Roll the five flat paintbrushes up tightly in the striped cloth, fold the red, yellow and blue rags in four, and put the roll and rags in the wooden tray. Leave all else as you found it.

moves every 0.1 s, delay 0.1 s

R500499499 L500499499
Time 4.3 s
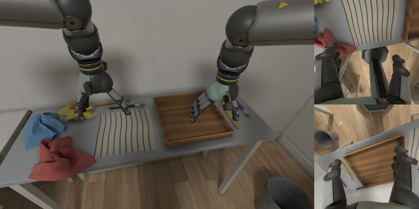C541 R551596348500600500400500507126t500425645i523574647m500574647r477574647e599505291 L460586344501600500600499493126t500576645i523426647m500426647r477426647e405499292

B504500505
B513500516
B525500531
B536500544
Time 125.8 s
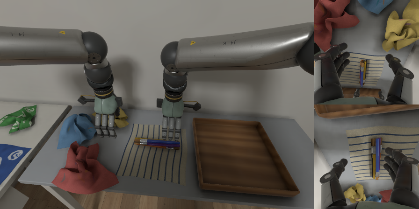C541 R515618354500600499492499400091t500442646i523550647m500550647r477550647e572520309 L460613353500600500508500600088t500557645i523448646m500452646r477450646e405521308

R504502503t500508500i500488500m500489500r500489500 L515501505500499500500t500491500i500511500m500511500r500511500e514500508
R503502503t500509500i500488500m500489500r500488500 L516501505t500491500i500512500m500512500r500511500e515501508
R503503502t500510500i500488500m500489500r500488500 L515501505t500490499i500512500m500512500r500511500e515502507
R503502502t500510500i500488500m500488500r500488500 L515502504t500490499i500512500m500511500r500512500e515502507
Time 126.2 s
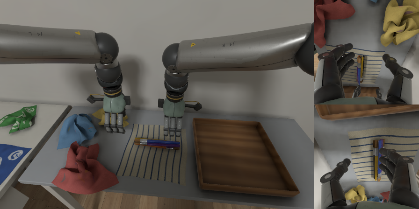C541 R516619356500600499492499400069t500451645i523536647m500537647r477537647e571521309 L466614356500600500508500600066t500549645i523461646m500465646r477463646e411521311

R504502503t500510500i500495500m500494500r500494500 L515502504t500490500i500512500m500505500r500510500
R504502503t500510500i500495500m500494500r500494500 L515501505t500490500i500505500m500504500r500505500
R503503502t500511500m500496500 L516501505t500489500i500504500r500503500
R503502502t500512500 L516501505t500488500i500502500
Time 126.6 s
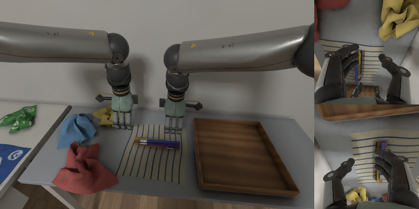C541 R518620357500600499492499400048t500462645i523527647m500527647r477527647e571522310 L473614358500600499508501600046t500538645i523474647m500474646r477474646e418521314

R503502503t500502499i500498499m500497499r500498499 L515502505t500499500m500501500r500502500
R503502503t500505498i500496499m500496499r500497499 L514503505t500497499i500504499m500504499r500504499
R503502502t500503500i500499500m500500499r500500499 L513505506t500498500i500501500m500501500r500501500
R503502502t500502500m500501500r500500501 L512507506t500495500
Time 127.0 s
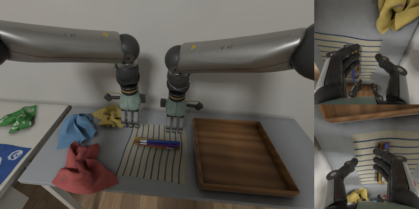C541 R519622359500600499492499400036t500470645i523523646m500523646r477523646e571523310 L479616361500600499508501600037t500531645i523476646m500476646r477477646e424522316

R503502503501500500500t500504499i500499500m500499500r500499500 L511509506m500499501
R503503503t500501500i500501500m500501500r500501500 L509510506t500498500i500501500m500501500r500501500
R503503502r500501500 L508511505i500499500m500499500r500499500
R503502502t500501500 L506510504t500499500
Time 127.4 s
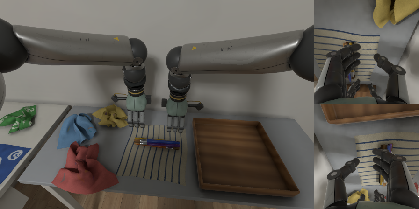C541 R520623361500600500492500400032t500473644i523523646m500523646r477523646e571524310 L484620364500600499508501600032t500527645i523477646m500477647r477477646e430525319

R502501501t500501500 L504508503501500500500i500499500m500499500
R501500500 L503505502
hold
hold
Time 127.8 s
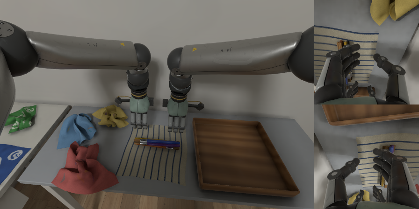C541 R521624361500600500492500400033t500473645i523524647m500524646r477524647e571524310 L486624366500600500508500600032t500526645i523476646m500476646r477476646e432527320

L500499499
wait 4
L501499499
hold
hold
hold
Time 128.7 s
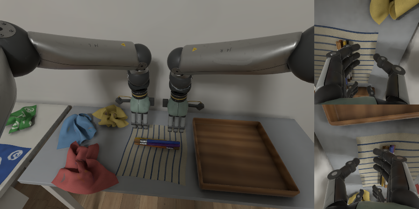C541 R521624362500600500492500400033t500474645i523524647m500524646r477524647e571524310 L486624366500600500508500600032t500526645i523476646m500476646r477476646e432528320

R500502499 L500501499
R500504499 L500504499
R500509499 L500509499
R500512499501500500500 L500512499501500499500
R501514499 L500514499
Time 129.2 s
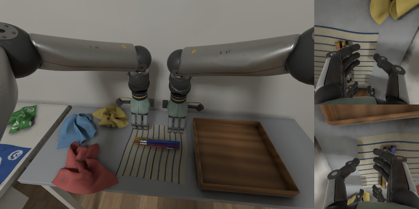C541 R520626362500600500492500400033t500474645i523524647m500524646r477524647e571526311 L486626366500600500508500600032t500526645i523476646m500476646r477476646e433529321

R501513499501499499500 L500514498501500500500
R500510498 L501510498
R500506498501500500500 L500505499501501500500
L500502499
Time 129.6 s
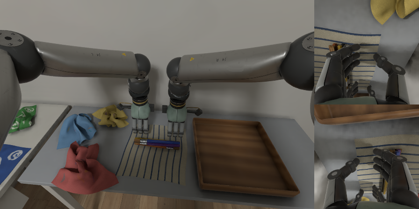C541 R520632362501600501493501400033t500474645i523524647m500524646r477524647e571529312 L486632366501600501508499600032t500526645i523476646m500476646r477476646e432532321

hold
R500499499
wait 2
R501500499 L500500499
R500502499 L500501499
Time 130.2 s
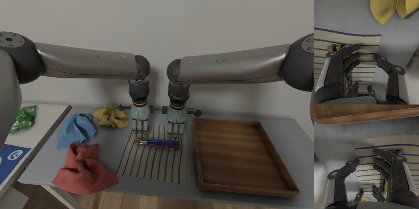C541 R520633362500600502492502400033t500474645i523524647m500524646r477524647e571529312 L486633366501600502508498600032t500526645i523476646m500476646r477476646e432533321

R500503499 L500502499
R500502499 L500502499
R501502499 L500503499
hold
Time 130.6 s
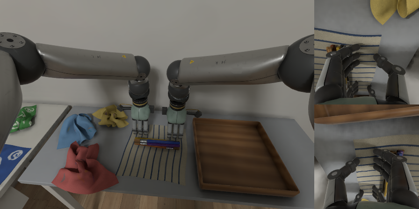C541 R520634362500600502492502400033t500474645i523524647m500524646r477524646e571530313 L486633366501600502508498600032t500526645i523476646m500476646r477476646e432533322

R501502500
Lr500499501
R501503499m500500501 Lm500499501
L500502499i500500501
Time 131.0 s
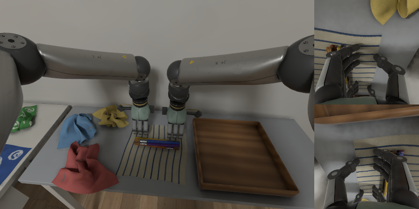C541 R520634362500600502492502400033t500474645i523524646m500524646r477523646e571530313 L486633367501600501508499600031t500526645i523476646m500476646r477476646e432533322

hold
Rt500504499i500499500m500499500r500499500
Rt500505499i500498500m500498500r500498500 Li500499501
hold
R501502500t500499501i500499501m500500501r500500501 Lt500499500i500502500m500501500r500501500
Rt500502501i500497500m500497500r500497500 Lt500496500i500505500m500505500r500505500
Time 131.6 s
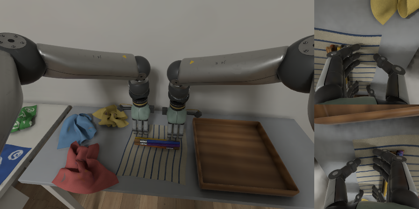C541 R520634362500600501492501400027t500478644i523522646m500522646r477522646e571530313 L486633367501600501508499600031t500526645i523477647m500477647r477477646e432533322

Rt500503501i500496500m500496500r500496500 L500502500i500505500
Ri500495500m500496500r500496500 Lt500496500i500505500m500505500r500505500
Rt500504500m500496500r500496500 Lt500496500i500505500m500504500r500504500
Rt500504500i500496500m500496500r500496500 Lt500496500i500505500m500504500r500504500
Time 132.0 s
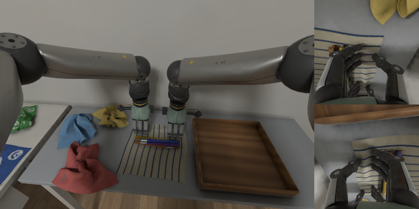C541 R520634362500600502492502400022t500480645i523518646m500519646r477518646e571530313 L486633367501600501508499600022t500522645i523482646m500482646r477482646e432533322

Rt500504500i500496500 Lt500496500i500504500m500504500r500504500
Rt500504501i500496501m500497501r500497501 L500502499t500496500i500504500m500504500r500504500
Rt500504501i500496501m500497501r500497501 Lt500496500i500504500m500504500r500504500
Rt500504500i500496500m500496500r500496500 Lt500496501i500504501m500504501r500504501
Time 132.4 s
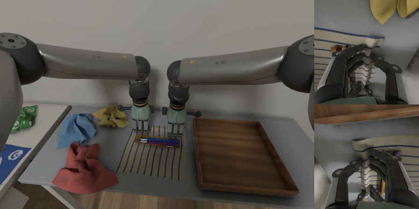C541 R520634362500600502492502400014t500484645i523514646m500515646r477515646e571530313 L486634367501600502508498600013t500518644i523487646m500487646r477487646e432533322

Rt500505500i500495500m500495500r500495500 Lt500496501i500504501m500504501r500504501
Rt500505500i500495500m500495500r500495500 Lt500496500i500504500m500504500r500504500
Rt500505500i500495500m500496500r500496500 Lt500495500i500505500m500505500r500505500
Rt500505500i500495500m500496500r500496500 Lt500495500i500505500m500505500r500505500
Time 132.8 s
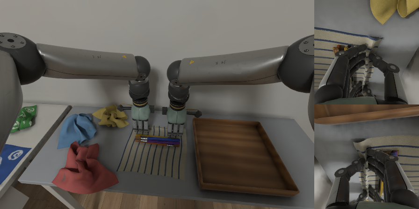C541 R520634362500600502492502400003t500489645i523508647m500509646r477509646e571530313 L486633367501600502508498600004t500513645i523492647m500491647r477491646e432533322

Rt500505500i500495500m500496500r500496500 Lt500497500i500505500m500505500r500505500
Rt500505500i500495500m500495500r500496500 Lt500500499i500505500m500501500r500505500
Rt500500499i500495500m500494500r500495500 Lt500498499i500502500m500502499r500503500
Rt500500499m500499499r500495500 Lt500491497i500503499m500505498r500503499
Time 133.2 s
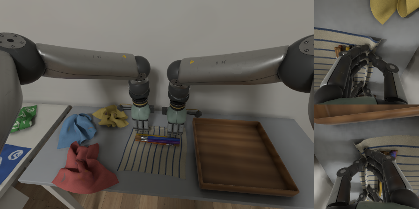C541 R520634362500600502492502400000t500491646i523503647m500508647r477505647e571530313 L486633367501600502508498600003t500513645i523497647m500492647r477496647e432533322

R500502499t500503499i500499500m500497499r500500499 Lt500485494i500505497m500508497r500505497
Rt500510496i500497498m500495498r500498498 Lt500482492i500507496m500510496r500507496
R501502499t500515494i500495497m500492497r500496497 Lm500511496
Rt500518491i500493496m500490496r500493497
